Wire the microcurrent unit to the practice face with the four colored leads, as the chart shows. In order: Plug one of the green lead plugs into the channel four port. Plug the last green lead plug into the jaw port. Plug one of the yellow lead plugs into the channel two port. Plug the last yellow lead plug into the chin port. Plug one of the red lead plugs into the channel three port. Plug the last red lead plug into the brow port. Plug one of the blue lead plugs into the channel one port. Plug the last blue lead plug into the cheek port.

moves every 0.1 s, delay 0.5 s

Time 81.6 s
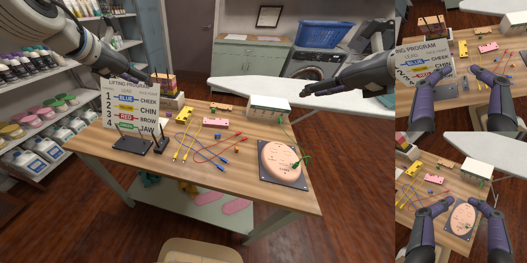C543 R581543335493570571599500511026t500478646i500521646e628498251 L463543353528570566592500461036t500526646i500474647e397497286

B513557554
B514562558
B515565561
B514560557
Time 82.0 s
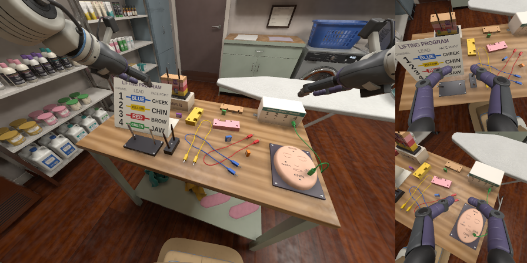C543 R579543336492570571599500511026t500478646i500521646e627498250 L461543353527570566592501462036t500526646i500474647e395497286

B513556553
B511548546
B509538536
B507528526
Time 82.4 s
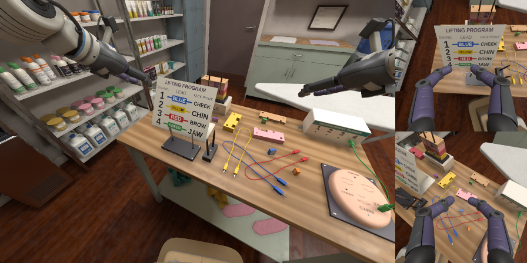C543 R580543335492570571599500511026t500478646i500521646e629498248 L462543353527570566592500462036t500526646i500474647e398497286

B503514513
hold
hold
hold
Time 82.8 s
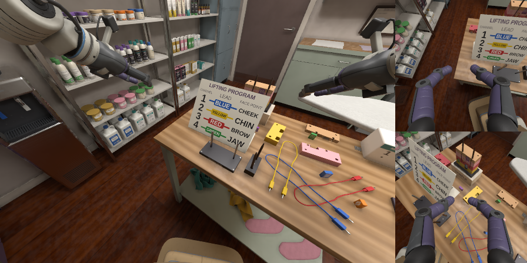C543 R580543335493570571599500511026t500478646i500521646e627498251 L462543352528569566592500461036t500526646i500474647e395497285

hold
hold
hold
hold
